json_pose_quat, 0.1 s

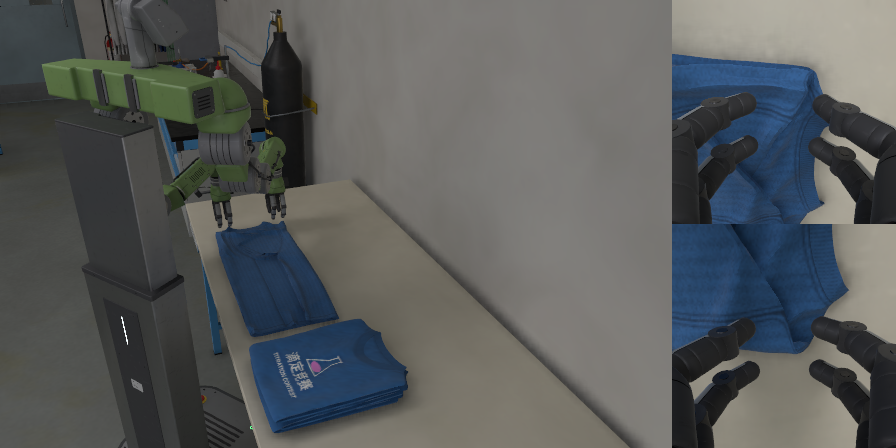R 588 65 73, 0 0 -100, 62 79 0, 39, tips 19 -28 147, 18 27 147, -18 27 147, -18 -28 147. L 429 188 74, 0 0 -100, 61 79 0, 40, tips 18 28 147, 18 -28 147, -18 -28 147, -18 28 147. Base. Camera -880 -1122 982, 75 47 -46, 53 -85 0
{"right": {"position": [0.588, 0.065, 0.073], "rotation": [0.001, -0.327, -0.945, -0.001], "gripper": 0.039, "thumb": [0.019, -0.028, 0.147], "index": [0.018, 0.027, 0.147], "middle": [-0.018, 0.027, 0.147], "ring": [-0.018, -0.028, 0.147]}, "left": {"position": [0.429, 0.188, 0.074], "rotation": [0.002, 0.325, 0.946, 0.001], "gripper": 0.040, "thumb": [0.018, 0.028, 0.147], "index": [0.018, -0.028, 0.147], "middle": [-0.018, -0.028, 0.147], "ring": [-0.018, 0.028, 0.147]}, "base": [0.000, 0.000, 0.000]}

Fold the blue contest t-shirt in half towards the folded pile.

{"right": {"position": [0.589, 0.064, 0.068], "index": [0.018, 0.028, 0.146], "middle": [-0.018, 0.028, 0.147], "ring": [-0.018, -0.027, 0.147]}, "left": {"position": [0.429, 0.188, 0.069]}}
